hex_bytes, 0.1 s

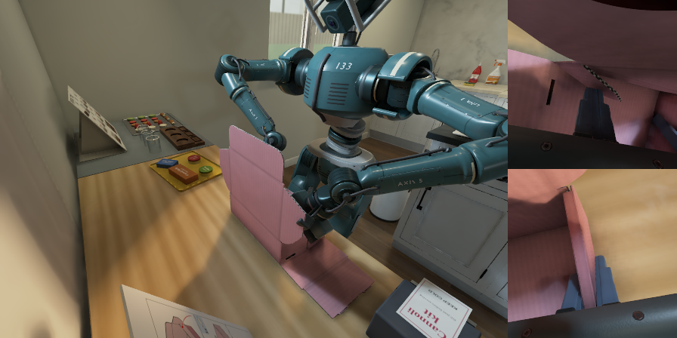R -14 459 611, -40 87 -28, -56 1 83, 9. L 76 432 425, -54 83 14, -51 -46 73, 0. Base. Camera 481, 0 49 87, 100 -1 0

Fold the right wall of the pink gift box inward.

800800800800800800FFF82A81E7BF7FE7FB80AFFF800800800
